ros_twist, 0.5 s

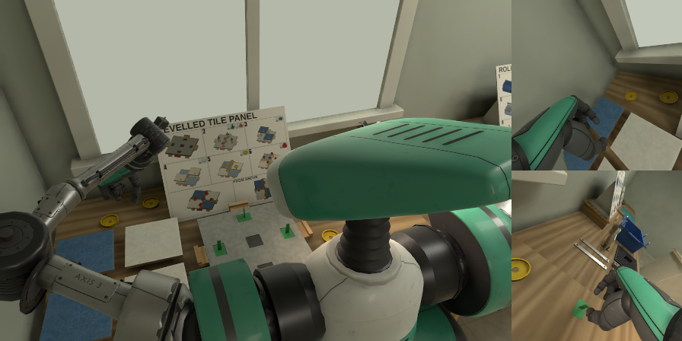R 507 -454 76, 1 0 -100, 3 -100 0, 15, tips 15 26 124, 15 68 126, 7 43 74, -10 40 66, -22 39 59. L 507 341 217, 1 1 -100, -47 -88 -1, 15, tips 15 -26 124, 15 -68 125, 6 -44 74, -10 -40 66, -21 -39 59. Base. Camera -228 250 798, 76 -25 -60, -32 -95 0

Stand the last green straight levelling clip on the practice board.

right_twist: {linear: {x: -0.009, y: 0.001, z: -0.094}, angular: {x: 0.00, y: 0.00, z: 0.02}}
right_gripper: {position: 0.014}
right_thumb: {thumb_x: 0.000, thumb_y: 0.000, thumb_z: 0.000}
right_index: {index_x: 0.000, index_y: 0.000, index_z: 0.000}
right_middle: {middle_x: 0.000, middle_y: 0.000, middle_z: 0.000}
right_ring: {ring_x: 0.000, ring_y: 0.000, ring_z: 0.000}
right_little: {little_x: 0.000, little_y: 0.000, little_z: 0.000}
left_twist: {linear: {x: 0.000, y: 0.000, z: 0.000}, angular: {x: 0.00, y: 0.00, z: 0.00}}
left_gripper: {position: 0.015}
left_thumb: {thumb_x: 0.000, thumb_y: 0.000, thumb_z: 0.000}
left_index: {index_x: 0.000, index_y: 0.000, index_z: 0.000}
left_middle: {middle_x: 0.000, middle_y: 0.000, middle_z: 0.000}
left_ring: {ring_x: 0.000, ring_y: 0.000, ring_z: 0.000}
left_little: {little_x: 0.000, little_y: 0.000, little_z: 0.000}
cmd_vel: {linear: {x: 0.000, y: 0.000}, angular: {z: 0.000}}
